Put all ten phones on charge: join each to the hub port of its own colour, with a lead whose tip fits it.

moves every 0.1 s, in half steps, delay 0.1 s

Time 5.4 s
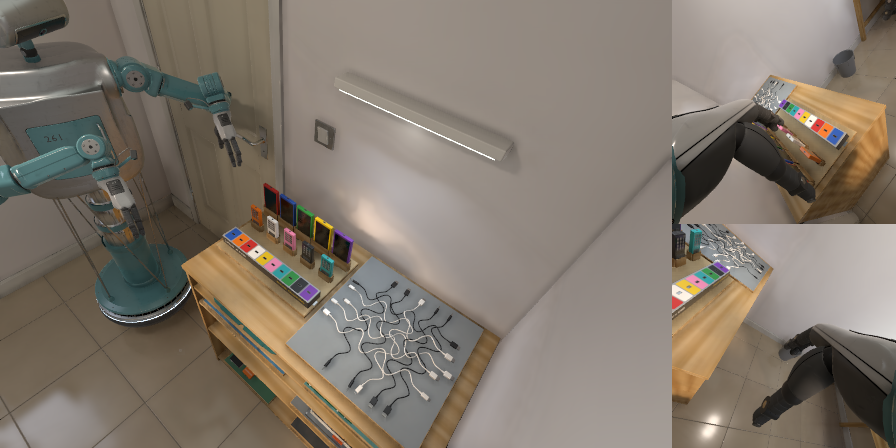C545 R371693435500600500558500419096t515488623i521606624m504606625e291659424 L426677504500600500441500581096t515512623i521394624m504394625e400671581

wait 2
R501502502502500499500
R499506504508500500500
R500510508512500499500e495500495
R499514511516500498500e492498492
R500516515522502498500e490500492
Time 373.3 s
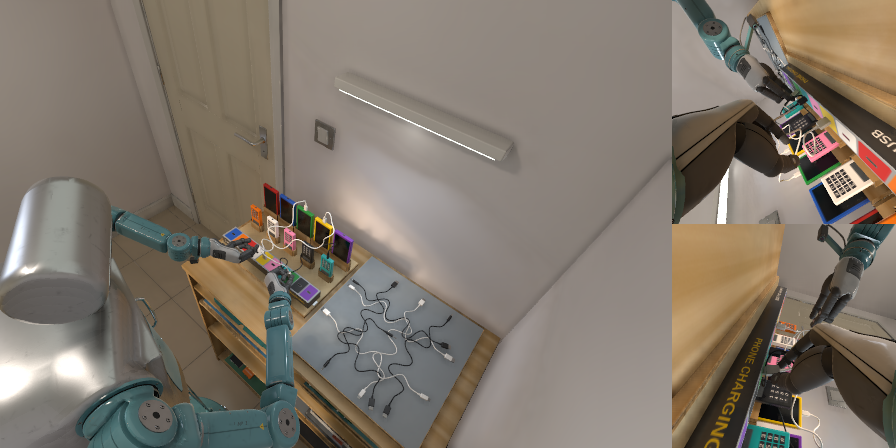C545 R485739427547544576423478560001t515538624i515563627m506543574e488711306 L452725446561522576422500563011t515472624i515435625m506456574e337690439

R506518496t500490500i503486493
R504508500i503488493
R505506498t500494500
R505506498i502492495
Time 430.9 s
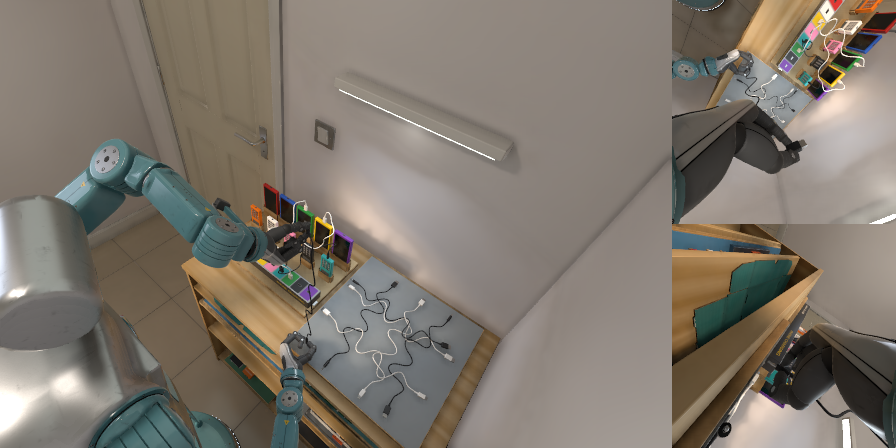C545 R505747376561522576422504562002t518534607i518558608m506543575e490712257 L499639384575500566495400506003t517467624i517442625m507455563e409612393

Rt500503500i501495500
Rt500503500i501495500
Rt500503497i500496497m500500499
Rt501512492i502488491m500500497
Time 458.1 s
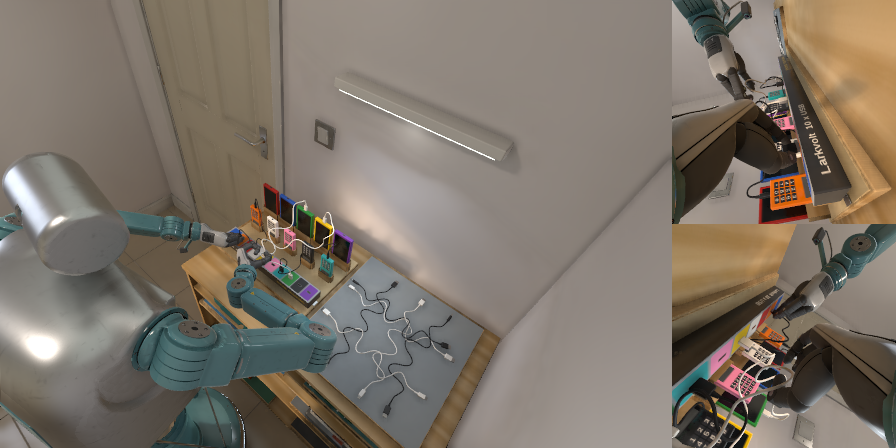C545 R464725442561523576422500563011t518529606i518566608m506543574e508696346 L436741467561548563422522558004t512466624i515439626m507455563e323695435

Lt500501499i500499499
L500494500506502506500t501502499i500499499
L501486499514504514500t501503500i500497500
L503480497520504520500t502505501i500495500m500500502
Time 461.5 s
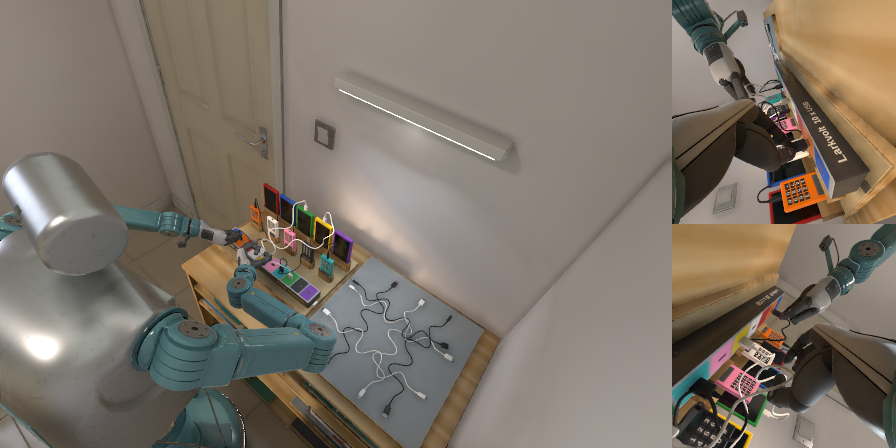C545 R464725442561523576422500563011t518529606i518566608m506543574e508696346 L435737467561545565423513563000t514459622i516446625m507456569e323691437

L499516504496498501500t504478490i506527486m500500497
L497518506496500499500t503481492i504524489m500500497
L494522506496500499500t503485494i504520491m500500497
L493524504496498499500t503488496i503517493m500500497
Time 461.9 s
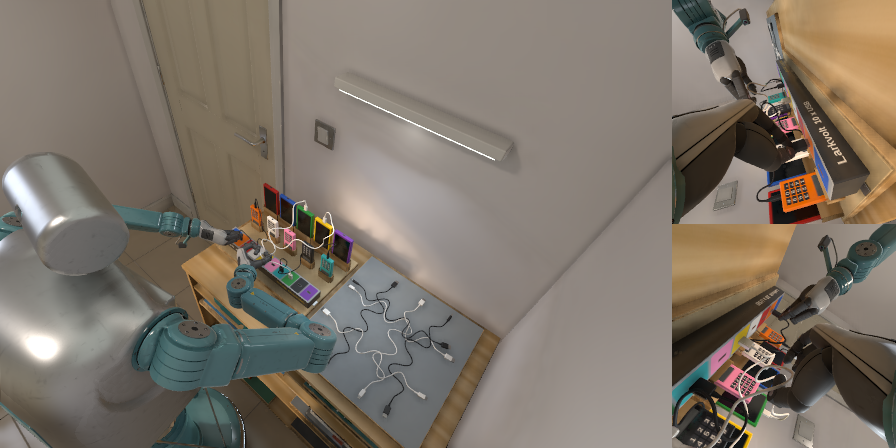C545 R464725442561523576422500563011t518529606i518566608m506543574e508696346 L436737467562545564424516563000t514459622i516445625m507456566e323691438

Lt503492498i503515495m500499498
Lt503495499i502512496m500499498
Lt503497499i502510497
Lt502498500i501509498
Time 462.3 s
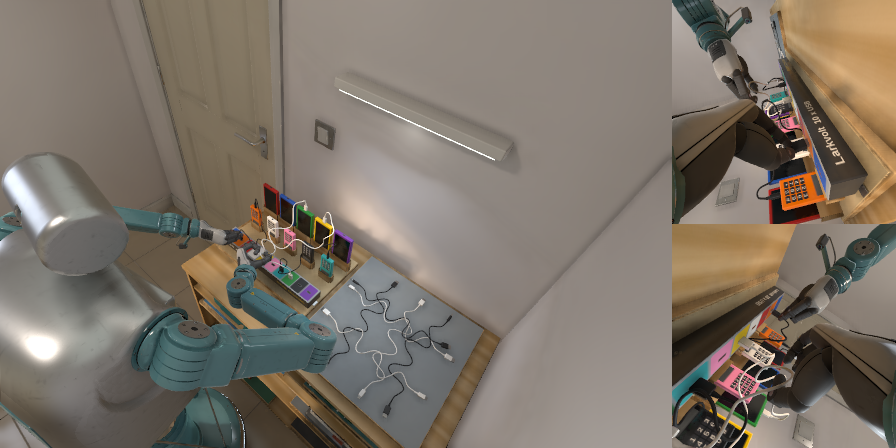C545 R464725442561523576422500563011t518529606i518566608m506543574e508696346 L435737467563544564424518562000t513459623i516444626m507455563e323692437

Lt502499500i501507498m500500502
L493524501497500503500t502500500i501507498m500501503
L492526500496500501500t502500500m500501504
L490528499t502501501i501506499m500501504
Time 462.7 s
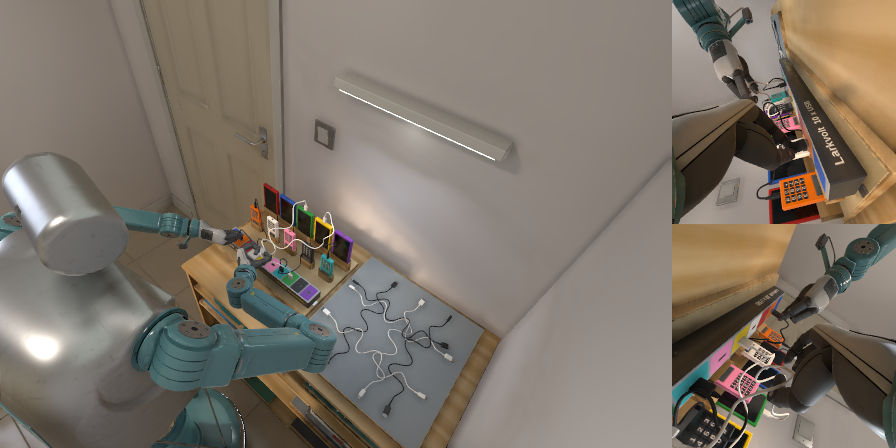C545 R464725442561523576422500563011t518529606i518566608m506543574e508696346 L435737467563544564424519562000t513460623i516444626m507456565e323692437

L492530500m500500504
L493530501i501506498m499500504
Li501507498
Lt503500500i501507498m500500502
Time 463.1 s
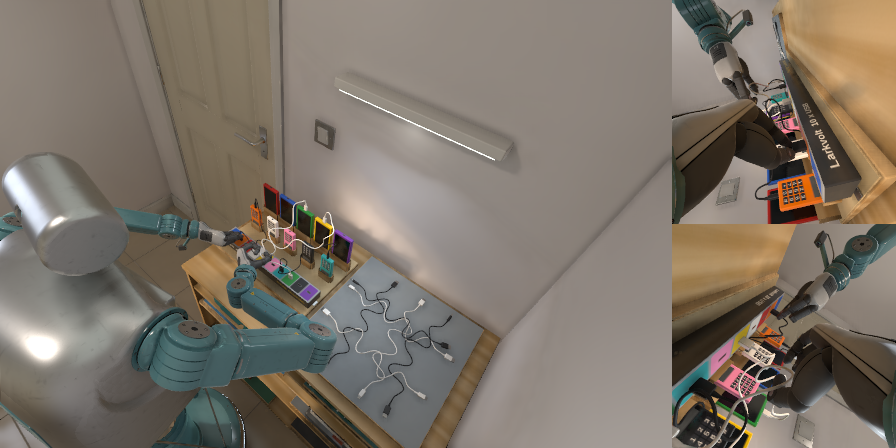C545 R464725442561523576422500563011t518529606i518566608m506543574e508696346 L435738467564544563424520562000t512460624i516444627m506456570e323692437

L493524504
Lm500500501
Lt503500501m500500501
L493524504497498506500m500500501
Rt499497500i499502500
R501498501 L493522504t503503500i501502499m500500501
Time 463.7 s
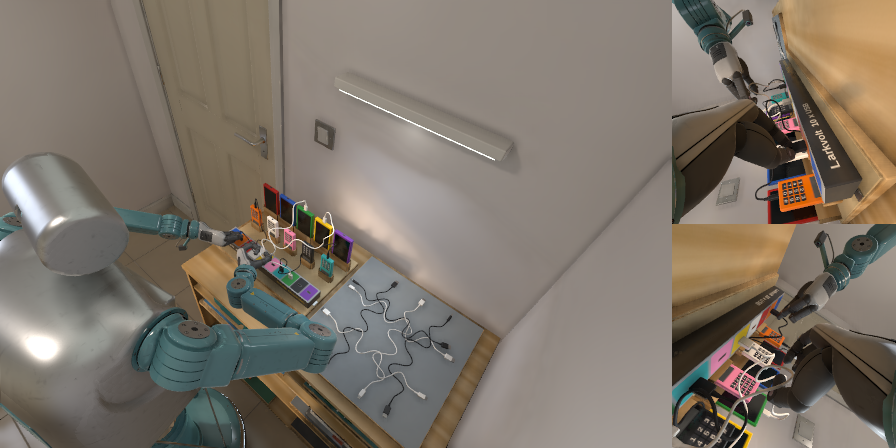C545 R464725442561523576422500563011t518529606i518566608m506543574e508696346 L435738467564544563424520562000t512460624i516444627m506456572e323692437

R500494500497500503500 L493518504t503510501i500495500m500500502
R501488499494500506500t500499500i500501500 L494510503t503514500i499488499
R503480497490500507500 L497502500t503513500i499485499
R506472494487500510500 L497488494i500487497m500500501
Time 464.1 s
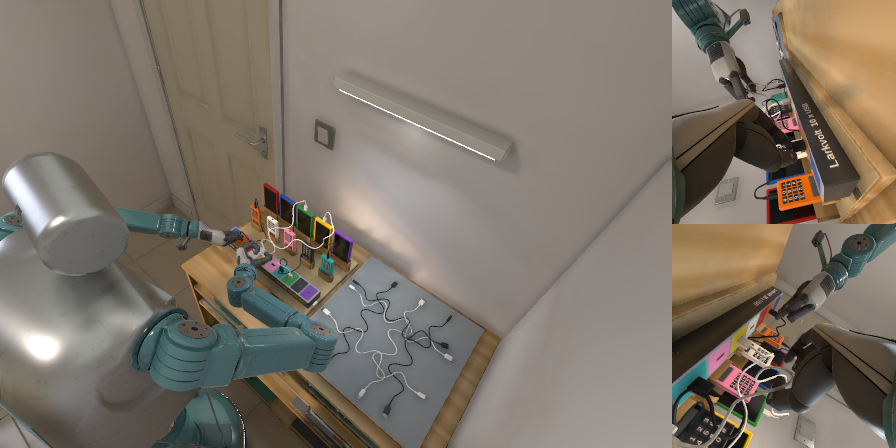C545 R464724441560526575422499563015t517526606i517568608m506543574e509695346 L434739467563545563424520562005t515468624i515439628m506456574e322692437

R507468490486500511500 L494474486t500503500i500493497
R506468489484500513500 L489462480i500501499
R506468492484502513500 L485452482i500503501
R504466493484500513500 L486438483500500503500i500503501
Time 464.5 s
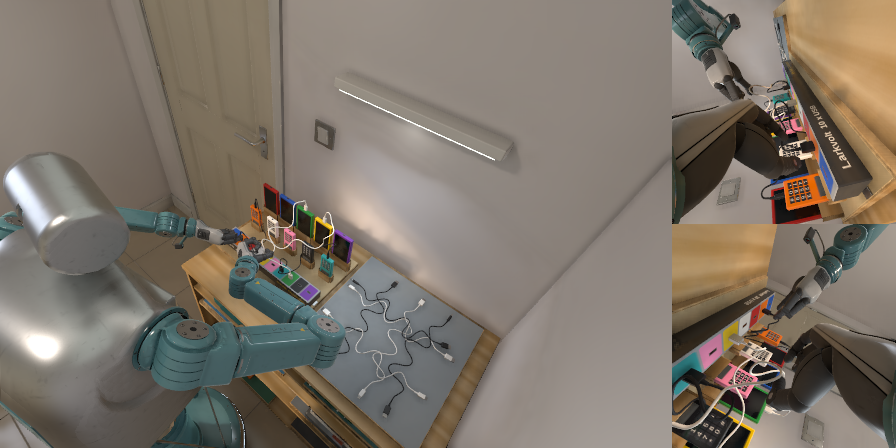C545 R465718439558538572422500563015t517526606i517568608m506543574e513688346 L433734465562546563423519561017t515475624i515428624m506456574e319691436

R506466492484500513500 L493428484500502508500
R507466490484500513500 L503416483499502516500
R506468492484500513500 L510412484497502523500e510442533
R506472494486500511500 L514422483497502525500e524446533
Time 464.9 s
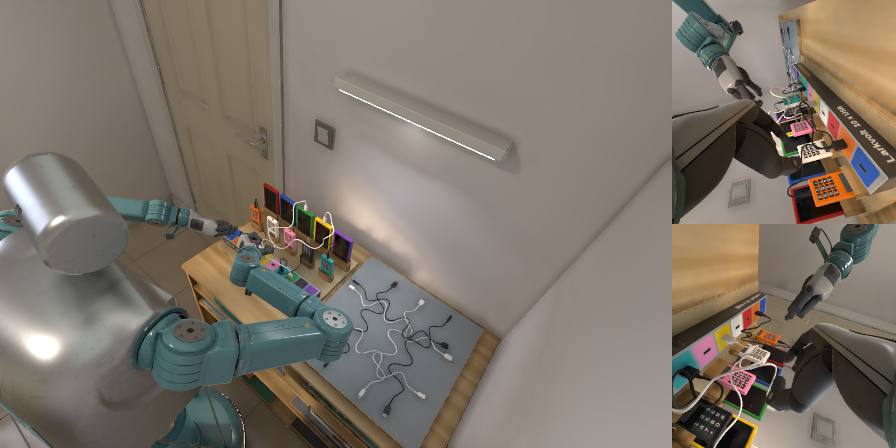C545 R466711437554551567422500563015t517526606i517568608m506543574e516681347 L431719461560550563423514562016t515475624i515431625m506456574e315684438

R506476494489500508500 L516436482498502524500e531450531
R504484496491500506500 L511454486499500518500
R501490496493500504500 L506472492499500513500
L504486496
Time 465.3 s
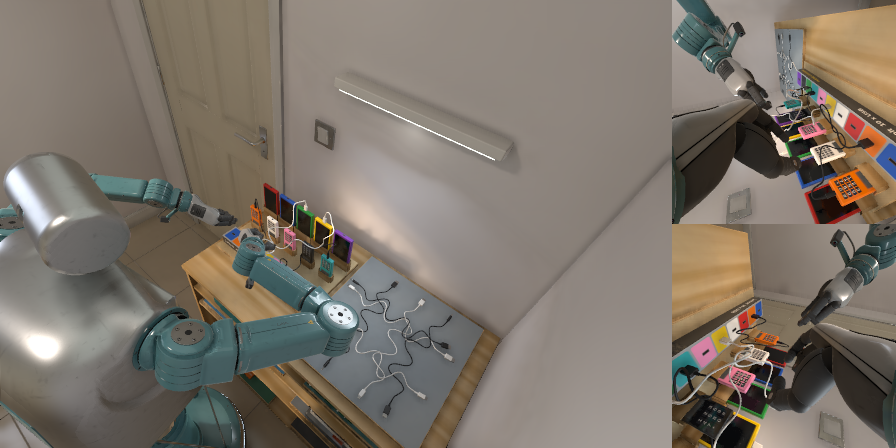C545 R467706436550560562422500563015t517526606i517568608m506543574e518675347 L434705458551560562422502562016t515475624i515431625m506456574e320673445

hold
hold
hold
B500498496
B499494482
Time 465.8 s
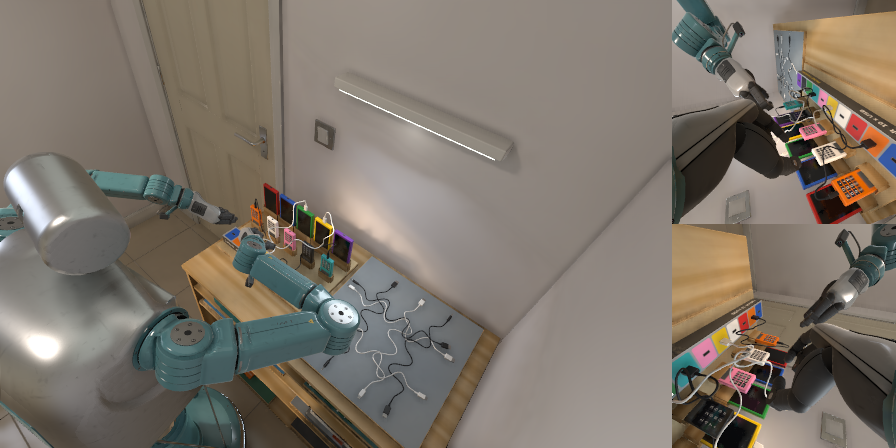C545 R467705436550561561422500563015t517526606i517568608m506543574e519674346 L434703457549561561422500562016t515475624i515431625m506456574e322672445

B498488464
L503500497501500501500 B498483451
B498481447
B498483452
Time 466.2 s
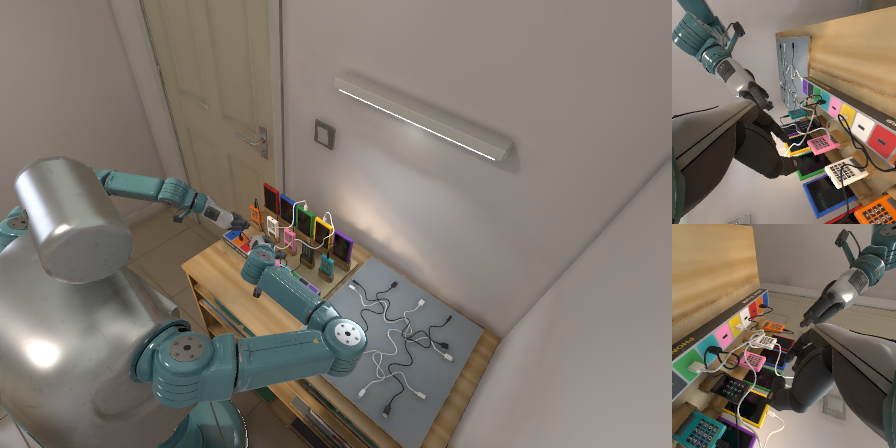C545 R480705425555561556429500570015t517526606i517568608m506543574e523674332 L449703450555561557428500570016t515475624i515431625m506456574e336672449

B499488467
B500495486
L498500503
hold
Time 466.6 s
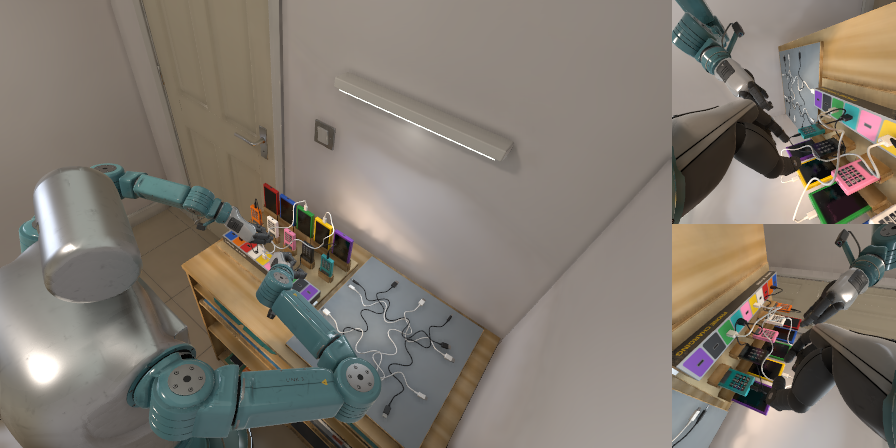C545 R494706412561561550436500577015t517526606i517568608m506543574e527674315 L466703439560561551436500577016t515475624i515431625m506456574e353672451

hold
hold
hold
hold
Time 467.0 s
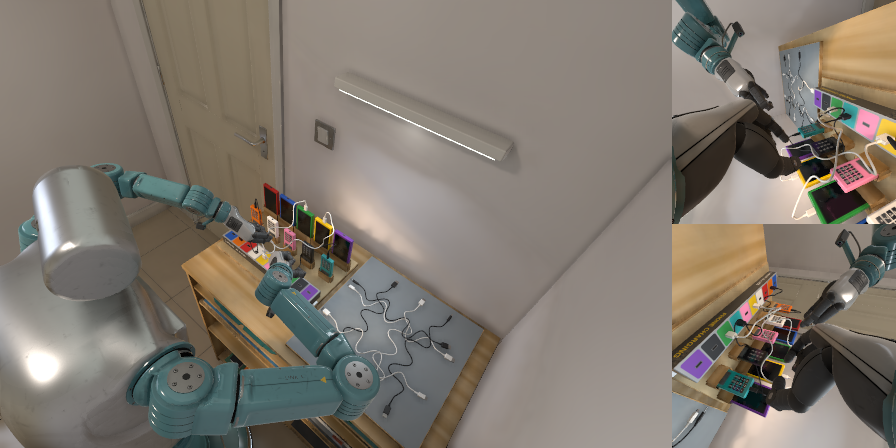C545 R493706413561561550436500577015t517526606i517568608m506543574e527674316 L465703440560561551436500576016t515475624i515431625m506456574e352672451

R504502493499500502500 L498500489
R514506483498500503500 L498500474
R525512471493498507500 L495498453
R535518459491496510500 L491498434
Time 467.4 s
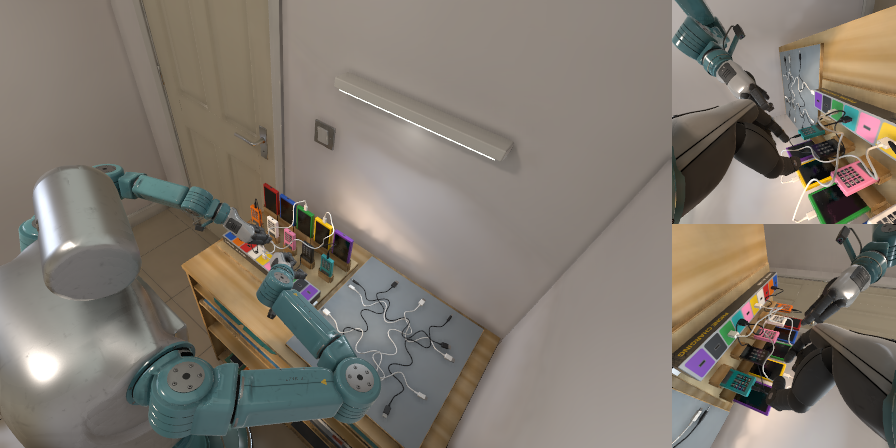C545 R495707410559563550436500577015t517526606i517568608m506543574e528673311 L465703437560561551436500576016t515475624i515431625m506456574e353674450

R548522446489496512500 L489498413500498500500
R555526436487496515500 L486496399
R558528435486498517500 L487496397
R553526442486500517500 L488496407500498500500
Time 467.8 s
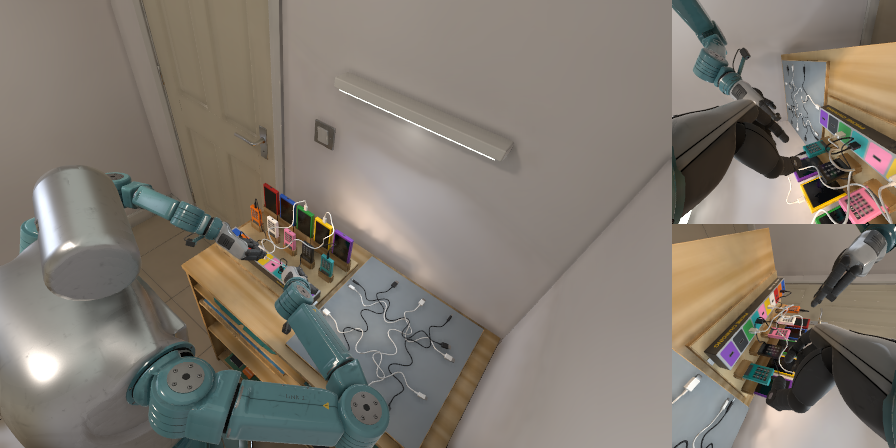C545 R503711400552572546434500575015t517526606i517568608m506543574e529669297 L463703420560561551435500576016t515475624i515431625m506456574e357679449

R543522457489506519500 L489498427
R533520472494514520500 L492498447
R524516490497522519500 L497500469
R516514501497528519500 L499502487
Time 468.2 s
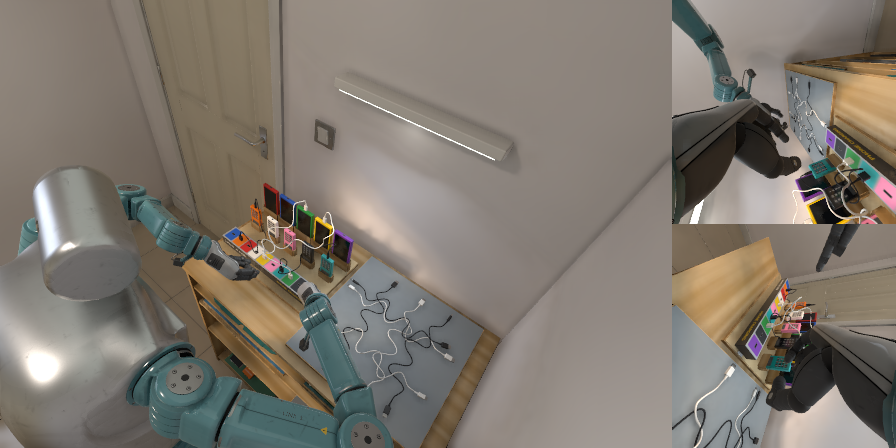C545 R512716390544581539437496578015t517526606i517568608m506543574e528665286 L460702404559561552434500575016t515475624i515431625m506456574e366686446

R509514508498530521500 L499502497
R508512510500532522500
R508510510500534522500
R508510513499532519500e502510518
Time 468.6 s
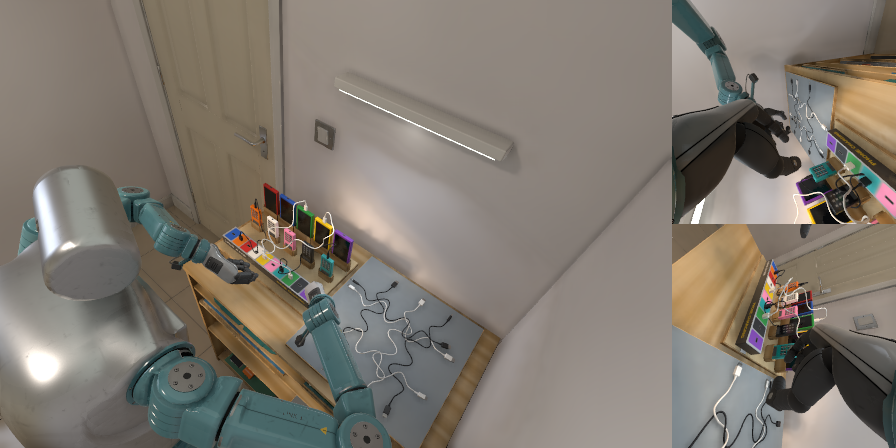C545 R515720390538588529457489590015t517526606i517568608m506543574e528667287 L460702402559561552434500575016t515475624i515431625m506456574e368687445

R509512511499532519500
R509512511501532520500
R508512510501532520500
R508510510500532522500
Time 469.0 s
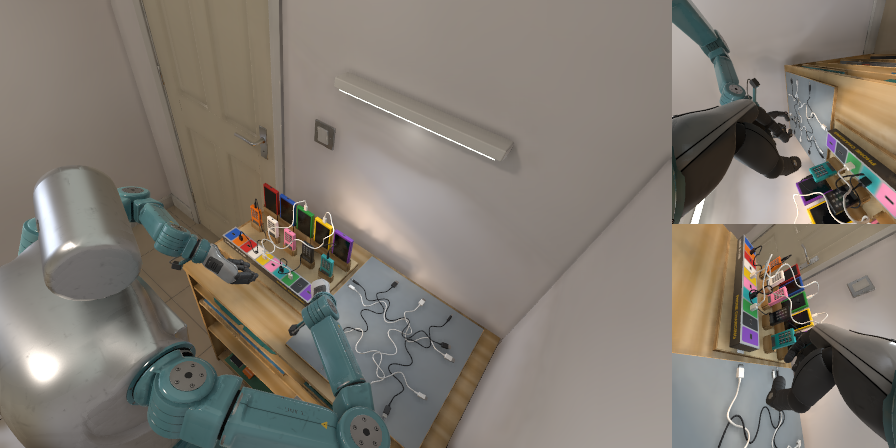C545 R517722392530593520481485597015t517526606i517568608m506543574e528670291 L460702402559561552434500575016t515475624i515431625m506456574e368687446

R509512511498532521500 L500500500
R511512509499532519500
R509512508501532520500
R509512508500532522500
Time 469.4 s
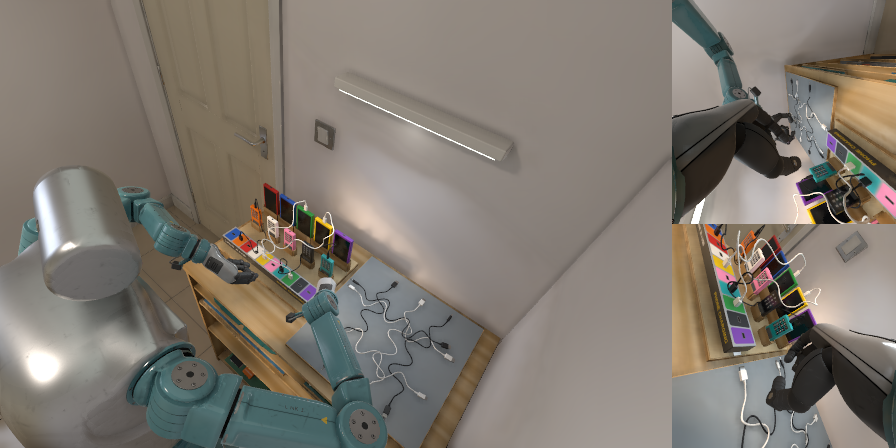C545 R518725394519597514507484599015t517526606i517568608m506543574e528673294 L460702402559561552434500575016t515475624i515431625m506456574e368687446

R509512511498532521500
R509512511499532519500
R509512508501532520500
R510512507501532520500
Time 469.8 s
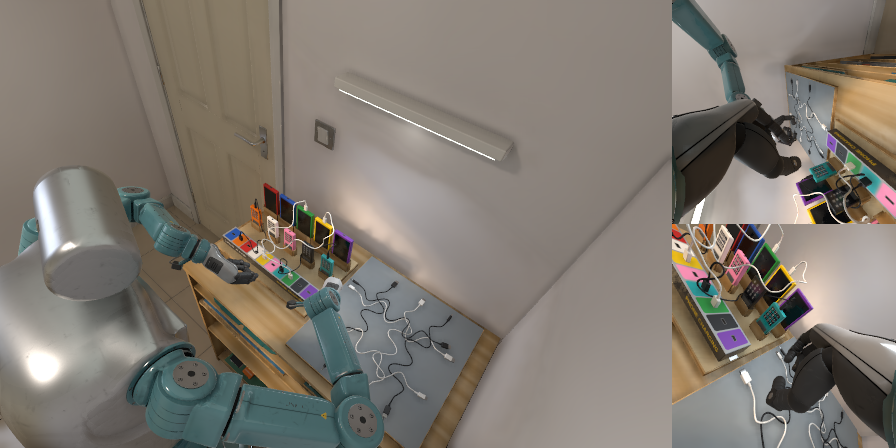C545 R520727396507599510533488594015t517526606i517568608m506543574e527677298 L460702402559561552434500575016t515475624i515431625m506456574e368687445

R509512508498532521500e498506518
R509514508499532519500e498506518
R510522507500528517500
R509536504500524514500
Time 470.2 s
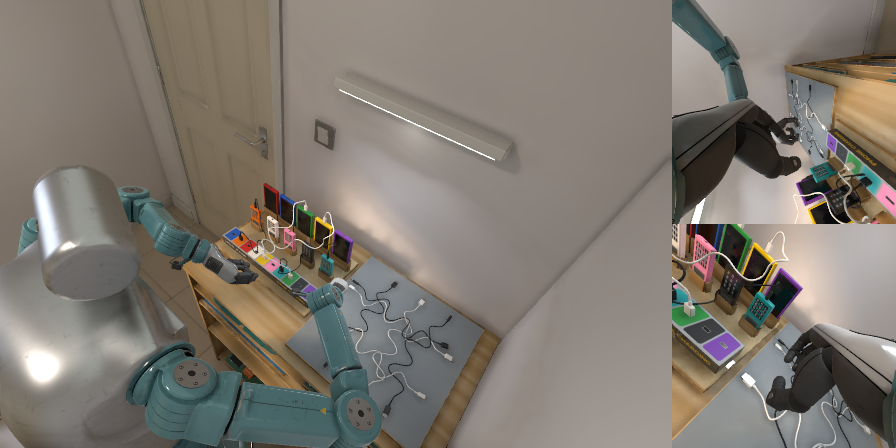C545 R521731398493599510558496582015t517526606i517568608m506543574e526679302 L460702402559561552434500575016t515475624i515431625m506456574e368687445

R510550499501516510500
R508562498500510507500
R508566496
R506560494500502500500
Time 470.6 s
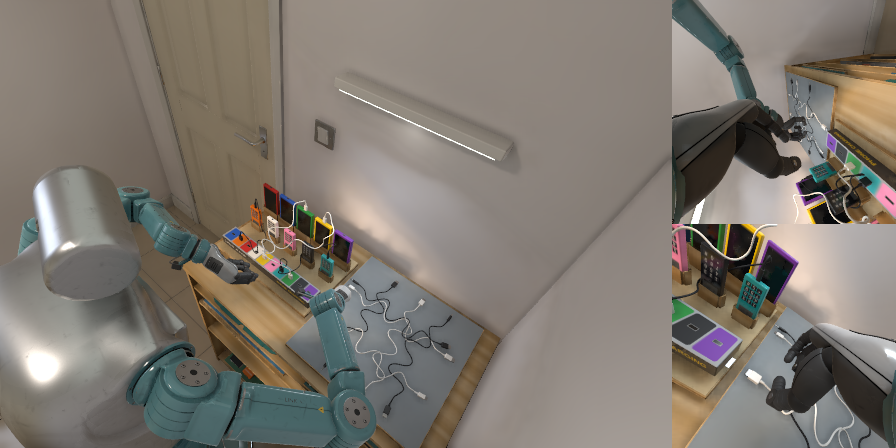C545 R523742398487598511566500575015t517526606i517568608m506543574e524685302 L460702402559561552434500575016t515475624i515431625m506456574e368687445

R503544495
R501528498
R501512498
hold
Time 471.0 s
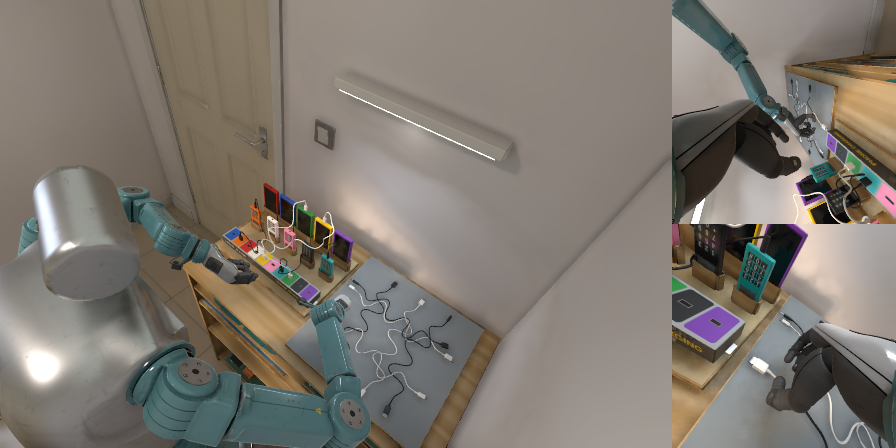C545 R524750398487598511567500574015t517526606i517568608m506543574e523687302 L460702402559561552434500575016t515475624i515431625m506456574e368687445

hold
R500500500
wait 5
L499500502
hold
hold
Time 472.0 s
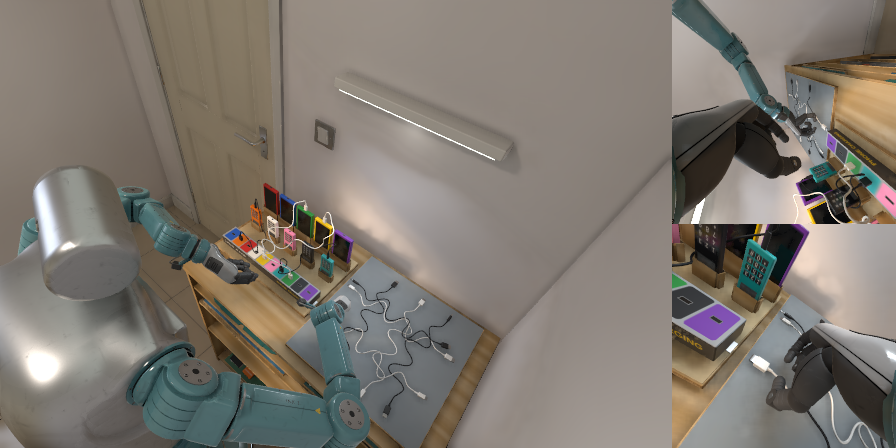C545 R524751397487598511567500574015t517526606i517568608m506543574e522688302 L460702402559561552434500575016t515475624i515431625m506456574e367687445

hold
R496504507
R489508512
R481514518500502500500
R477518520
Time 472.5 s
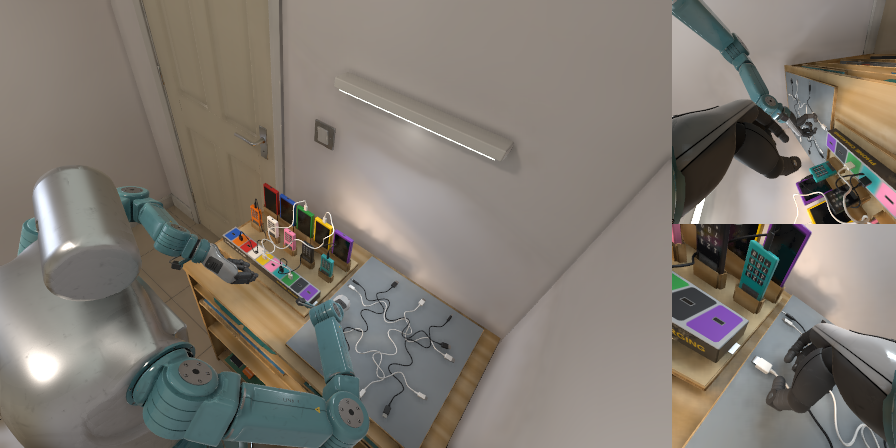C545 R523751399487598511567500574015t517526606i517568608m506543574e522689303 L460702402559561552434500575016t515475624i515431625m506456574e367687446

R482518517
R489518509e496506514
R495516504
R499510502
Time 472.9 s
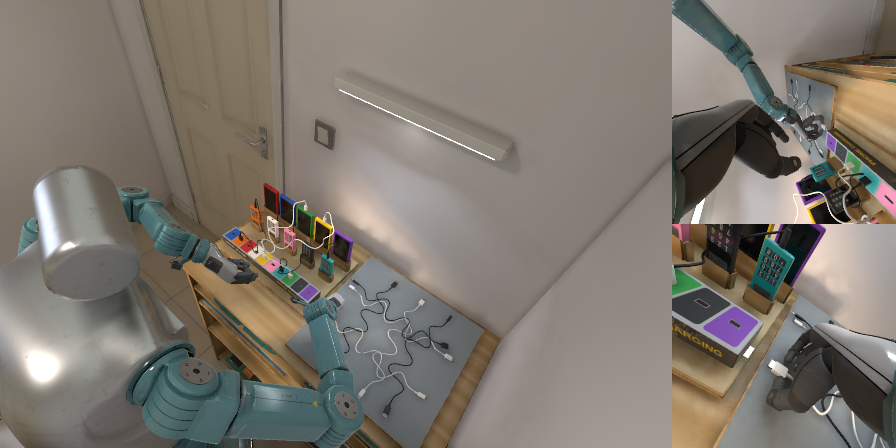C545 R519755402487598511567500574015t517526606i517568608m506543574e520692307 L460702403559561552434500575016t515475624i515431625m506456574e367687446

L500500500
hold
hold
Rt501504501i501495501
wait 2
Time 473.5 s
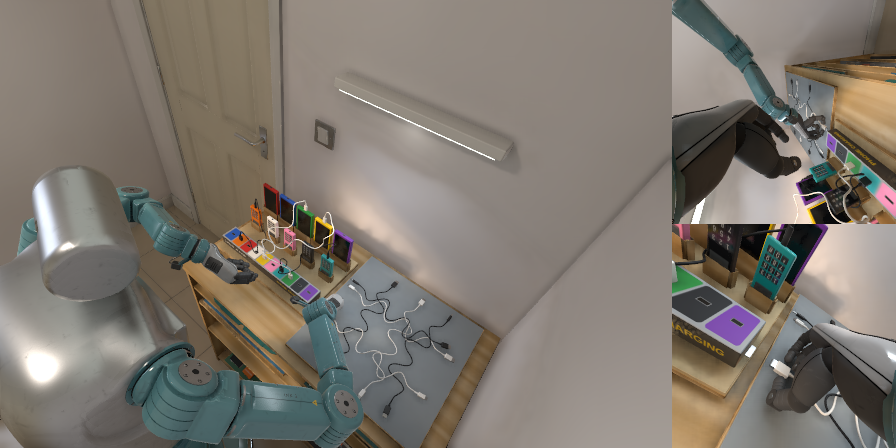C545 R519756402487598512567500574015t517526606i517568608m506543574e520692308 L460702402559561552434500575016t515475624i515431625m506456574e367687445

R500508500t500504500i500495500
Ri500494500
R500508500
Rt501504500i501495500
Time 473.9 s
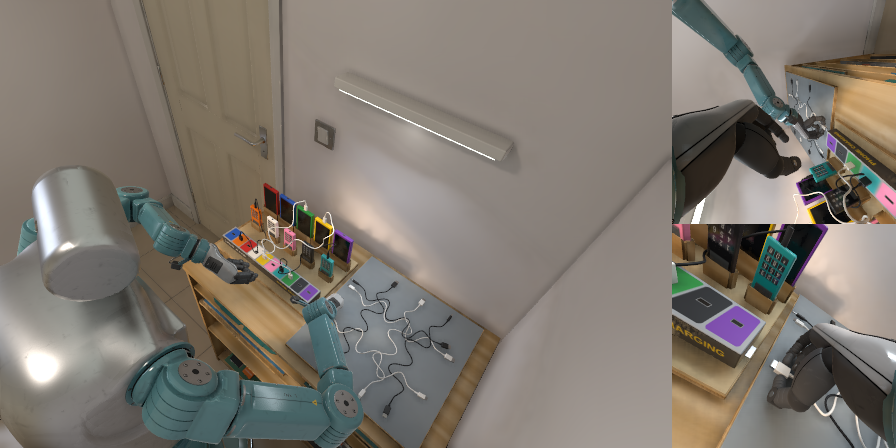C545 R519756402487598512567500574009t517529606i518561608m506543574e520692308 L460702402559561552434500575016t515475624i515431625m506456574e367687445

Ri501495500
Rt500502500i500499500
Rt501506497i501493496m500500499
Rt502514493i503486491m500500497
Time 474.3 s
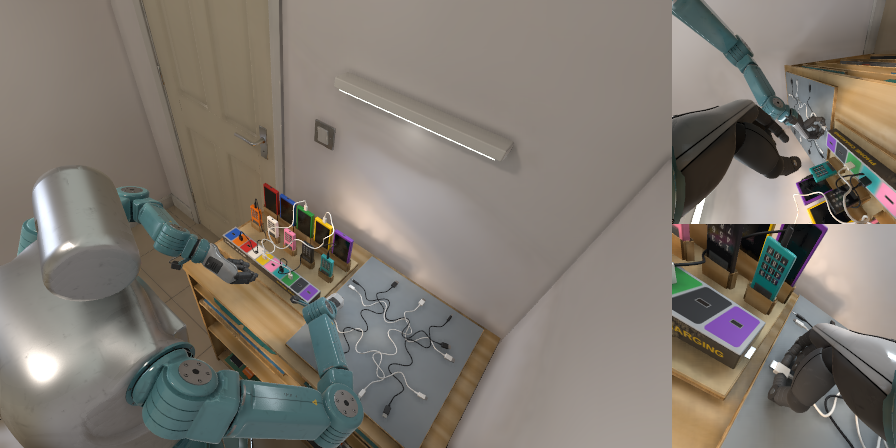C545 R519755403487598512567500574005t518531607i519558608m506543574e520692308 L460702402559561552434500575016t515475624i515431625m506456574e367687446

Rt502519490i504481487
R499504497m500500497
R499498497t502520488i505479486m500500497
R498488499m500500497
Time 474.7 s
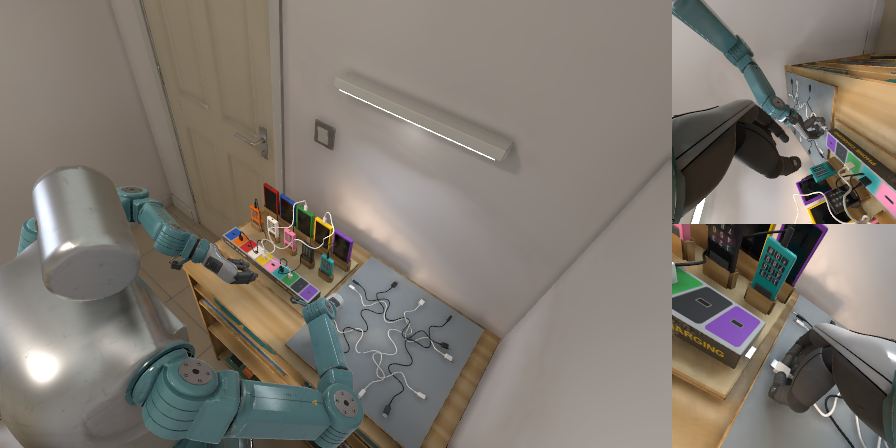C545 R519755403487598512567500574004t518532606i518559608m506543570e520691308 L460702402559561552434500575016t515475624i515431625m506456574e367687446

R496474502t501518489i504480487m500500497
R493462507t501514492i504483490m500500497
R492458509t500510494i503487492m500500497
R493468507t500508495i503488493m500500497
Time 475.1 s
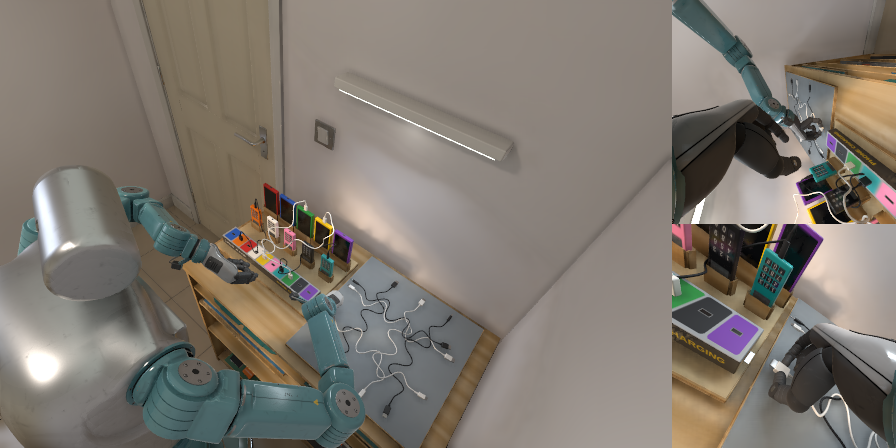C545 R518751403487598512567500574004t518532607i518559609m507543567e521690308 L460702402559561552434500575016t515475624i515431625m506456574e367687446

R497484505
Rm500501498
R500500500
hold
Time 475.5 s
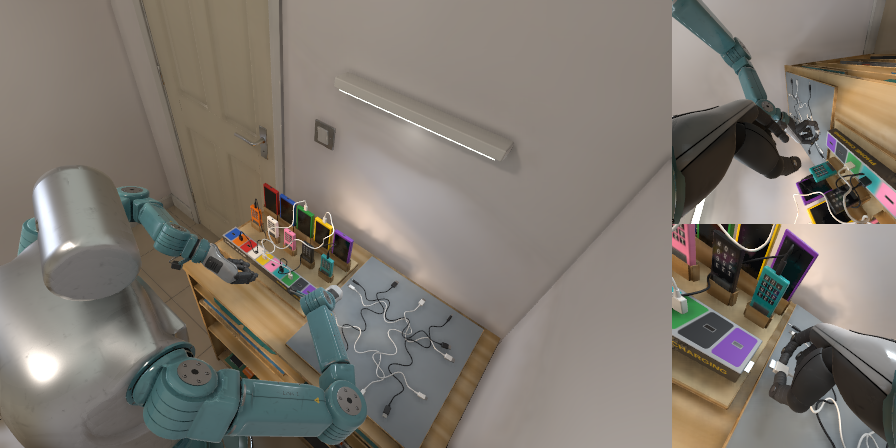C545 R517746404487598512567500574003t518533607i522558609m507544563e521689309 L460702402559561552434500575016t515475624i515431625m506456574e367687446

hold
hold
R500496500 Lt500499500i500501500
R501492498502500501500 L501502498t500496500i500504500
